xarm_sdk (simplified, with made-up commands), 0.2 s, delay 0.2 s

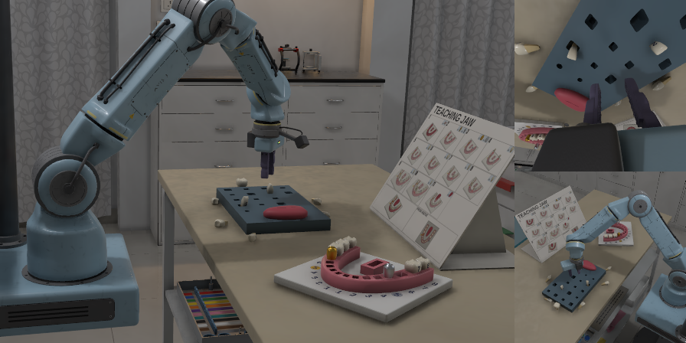R 514 239 101, 0 0 -100, 55 83 0, 33. Base. Camera 41 -1372 494, 26 94 -23, 96 -26 3
arm.set_servo_cartesian([514.3, 238.6, 100.6, 180.0, 0.0, 146.6])
arm.set_gripper_position(385)
base.move(0.0, 0.0, 0.0)

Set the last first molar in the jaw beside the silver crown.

arm.set_servo_cartesian([511.7, 344.7, 103.8, 179.9, -0.5, 172.7])
